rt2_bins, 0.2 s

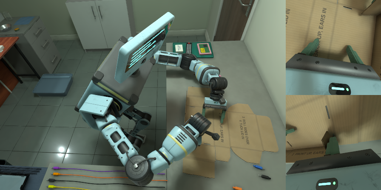R 532 -179 45, -3 15 -99, 12 -98 -15, 0. L 615 -14 18, 7 -58 -81, -99 -11 0, 90. Base. Camera 503 -645 927, -28 59 -76, 94 33 -9

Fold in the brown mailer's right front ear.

0 120 151 123 115 136 128 252 128 128 128 128 128 128 46 128 128 128
